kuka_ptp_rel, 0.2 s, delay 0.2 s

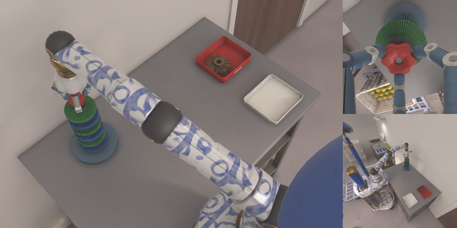R joints -19 58 -28 35 24 84 151, 701 122 289, 12 2 -99, -84 -54 -11, 45, tips 0 -32 147, 25 15 145, -26 14 145. Torso joints 592. Base. Camera -2 368 1232, 41 -36 -84, -70 -71 -3

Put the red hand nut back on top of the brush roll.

PTP_REL {A1 0.41, A2 -0.01, A3 1.16, A4 -0.25, A5 -0.92, A6 -0.01, A7 -7.16}
GRIP(51.6)
SET_thumb({thumb_x 0.0, thumb_y -3.6, thumb_z 0.1})
SET_index({index_x 3.9, index_y 2.8, index_z 0.3})
SET_middle({middle_x -3.1, middle_y 1.7, middle_z 0.4})
